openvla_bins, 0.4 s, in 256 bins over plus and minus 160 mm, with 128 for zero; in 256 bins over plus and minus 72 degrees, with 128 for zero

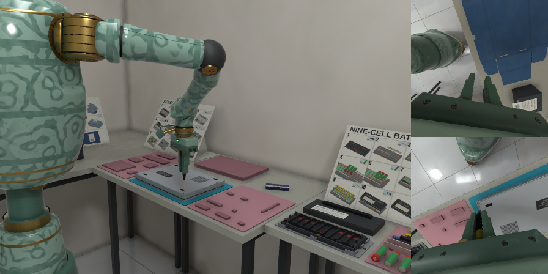R -77 113 1224, -1 98 21, -57 -18 80, 12. L -763 -12 1389, -1 97 23, -25 -22 94, 22. Base. Camera 506, 1 -97 -22

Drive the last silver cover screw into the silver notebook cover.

128 129 127 129 63 113 1 128 128 128 128 128 128 51 128 128 128
